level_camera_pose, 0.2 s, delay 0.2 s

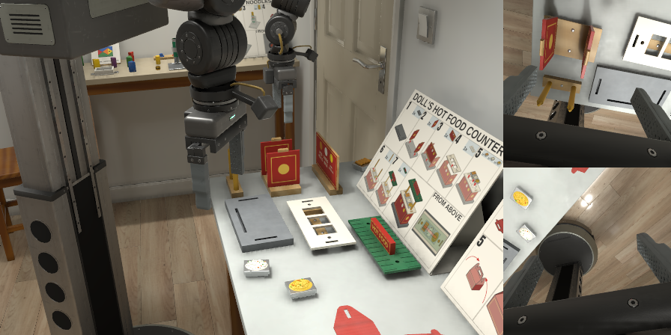R -60 362 733, 0 100 0, -38 0 -93, 110. L 60 458 1333, 0 100 0, 18 0 -98, 110. Base. Camera 691, -2 42 91, 100 4 0
R485590433500600500462500407110 L515614583500600500518500402110 B500500500

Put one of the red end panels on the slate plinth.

L515616583500600500518500402070
